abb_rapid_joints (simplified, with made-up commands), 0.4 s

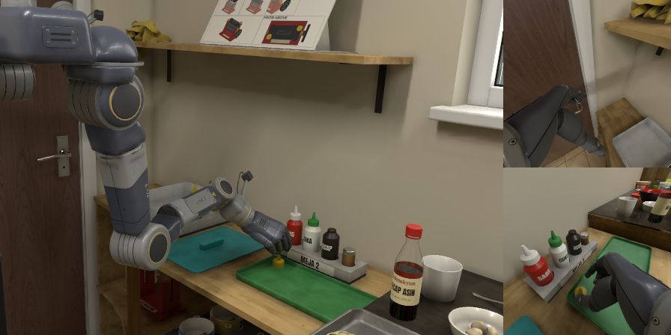R joints -5 17 -11 74 -40 -64 113, 596 -198 67, 56 15 -81, 26 -97 1, 22, tips 15 22 125, 15 72 125, 7 44 74, -9 40 65, -21 39 59. L joints 88 98 -61 111 64 -98 107, 436 458 463, 47 -7 -88, -14 -99 0, 96, tips 15 12 123, 21 -106 124, 4 -106 125, -13 -107 122, -28 -104 102. Torso joints 713. Base. Camera -383 -975 602, 72 65 -25, 68 -73 5
T_ROB_R: MoveAbsJ [-5.1,17.0,-11.5,74.4,-39.9,-63.6,113.4], v10, fine, tool0;
T_ROB_R: g_MoveTo 21.6;
T_ROB_R: Set_thumb [15.1,21.5,124.6];
T_ROB_R: Set_index [15.1,72.3,125.2];
T_ROB_R: Set_middle [6.7,44.0,74.2];
T_ROB_R: Set_ring [-9.5,40.0,65.5];
T_ROB_R: Set_little [-21.4,39.4,59.3];
T_ROB_L: MoveAbsJ [88.3,97.9,-61.2,110.7,64.1,-98.0,107.1], v10, fine, tool0;
T_ROB_L: g_MoveTo 96.0;
T_ROB_L: Set_thumb [15.0,12.0,123.1];
T_ROB_L: Set_index [21.1,-105.6,124.2];
T_ROB_L: Set_middle [4.0,-106.2,125.3];
T_ROB_L: Set_ring [-12.6,-106.9,121.5];
T_ROB_L: Set_little [-28.1,-104.4,102.2];
Set_torso [713.2];
Set_base [0.0,0.0,0.0];

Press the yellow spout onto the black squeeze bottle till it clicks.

T_ROB_R: MoveAbsJ [-5.2,17.3,-11.5,72.8,-40.2,-62.8,114.4], v20, fine, tool0;
T_ROB_R: g_MoveTo 15.1;
T_ROB_R: Set_thumb [15.1,27.0,124.6];
T_ROB_R: Set_index [15.1,68.3,125.2];
T_ROB_R: Set_middle [6.6,44.0,74.4];
T_ROB_R: Set_little [-21.3,39.4,59.4];
Set_base [-0.1,-0.1,0.0];
